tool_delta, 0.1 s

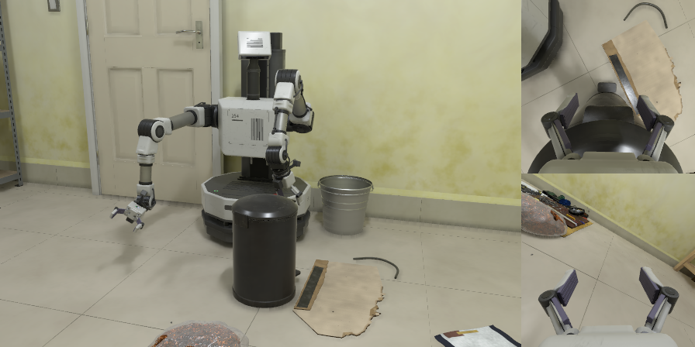R -536 668 1748, -17 8 -98, -86 -50 11, 96. L 126 584 1792, 29 91 28, 70 -1 -71, 92. Camera 930, 0 25 97, 100 -1 0

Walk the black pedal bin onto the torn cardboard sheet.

R500500500 L497500498501500499501
